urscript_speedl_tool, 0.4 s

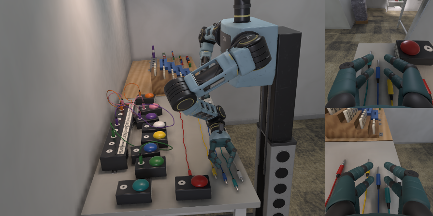R 182 638 1709, 0 53 85, 100 0 0, 22, tips 19 -20 132, 19 19 131, -19 19 131, -19 -19 131. L 183 637 957, 0 53 -85, -100 0 0, 21, tips 19 19 131, 19 -19 131, -19 -19 131, -19 19 131. Base. Camera 705, -3 38 92, 100 8 0

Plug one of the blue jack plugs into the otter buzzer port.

speedl(in_tool([-0.065, -0.005, 0.046, 0.02, 0.02, -0.01]), a=5) # right
rq_move(204) # right
set_thumb([0.000, 0.000, 0.000]) # right
set_index([0.000, 0.000, 0.000]) # right
set_middle([0.000, 0.000, 0.000]) # right
set_ring([0.000, 0.000, 0.000]) # right
speedl(in_tool([-0.071, -0.003, 0.040, 0.00, 0.00, 0.00]), a=5) # left
rq_move(206) # left
set_thumb([0.000, 0.000, 0.000]) # left
set_index([0.000, 0.000, 0.000]) # left
set_middle([0.000, 0.000, 0.000]) # left
set_ring([0.000, 0.000, 0.000]) # left
set_base([0.000, 0.000, 0.000])
